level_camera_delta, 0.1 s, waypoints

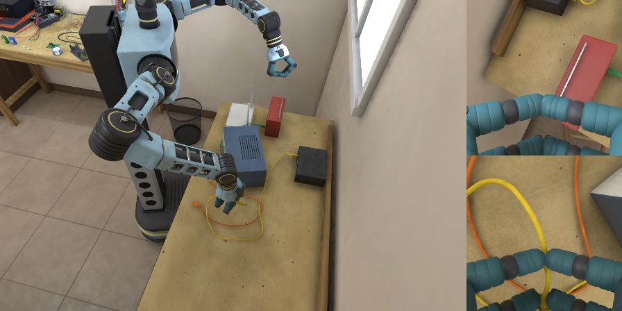R 12 883 538, 10 99 13, 52 -17 84, 0, tips 19 -6 110, 19 8 110, -19 9 109, -19 -11 109. L 222 727 1022, 35 85 -39, -94 28 -21, 0, tips 19 3 108, 19 -6 109, -19 -5 107, -19 4 107. Base. Camera 946, 2 77 64, 100 -2 0

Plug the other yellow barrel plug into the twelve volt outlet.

R475485515505477491500t500502498i500494497m500497499r500503498 L500500500t500489490i500518483m500515486r500486488 B500500500
